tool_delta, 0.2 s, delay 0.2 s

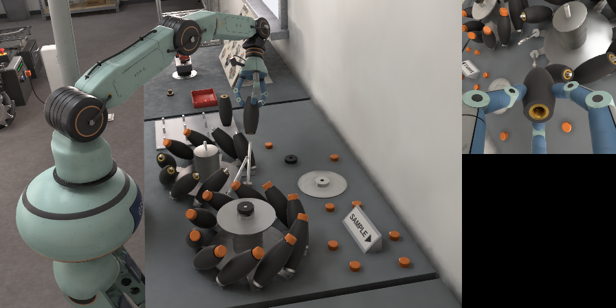R 18 692 1495, -12 75 -65, -23 62 75, 36, tips 0 -26 145, 23 13 145, -23 13 145. Base. Camera 895, -4 51 86, 100 7 0

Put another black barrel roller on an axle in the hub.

R497494519507502500485t500519491i475487486m526485486 B500500500
